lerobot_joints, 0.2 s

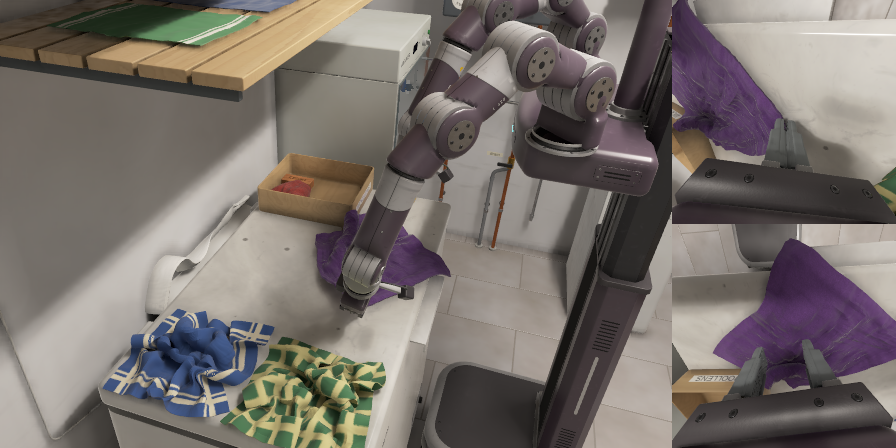R joints -48 48 41 65 165 -24 -127, 370 122 121, 11 -4 -99, -16 99 -6, 50. L joints 46 66 49 43 40 45 -84, 382 376 34, 16 -49 -86, 10 87 -48, 4. Torso joints 922. Base. Camera 138 1237 812, 28 -79 -54, -94 -34 2
{"right_j1.pos": -48.3, "right_j2.pos": 47.8, "right_j3.pos": 40.9, "right_j4.pos": 65.2, "right_j5.pos": 164.6, "right_j6.pos": -24.5, "right_j7.pos": -127.0, "right_grip.pos": 54, "left_j1.pos": 45.9, "left_j2.pos": 65.6, "left_j3.pos": 48.8, "left_j4.pos": 43.2, "left_j5.pos": 40.0, "left_j6.pos": 45.1, "left_j7.pos": -83.5, "left_grip.pos": 4, "t1.pos": 922.1, "forward.pos": 0.0, "left.pos": 0.0, "turn_left.pos": 0.0}

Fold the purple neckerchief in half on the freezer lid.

{"right_j1.pos": -48.3, "right_j2.pos": 48.2, "right_j3.pos": 40.4, "right_j4.pos": 65.1, "right_j5.pos": 164.9, "right_j6.pos": -25.4, "right_j7.pos": -127.0, "right_grip.pos": 54, "left_j1.pos": 45.9, "left_j2.pos": 66.1, "left_j3.pos": 48.6, "left_j4.pos": 42.9, "left_j5.pos": 39.9, "left_j6.pos": 45.1, "left_j7.pos": -83.4, "left_grip.pos": 6, "t1.pos": 923.2, "forward.pos": -0.1, "left.pos": -0.2, "turn_left.pos": 0.0}
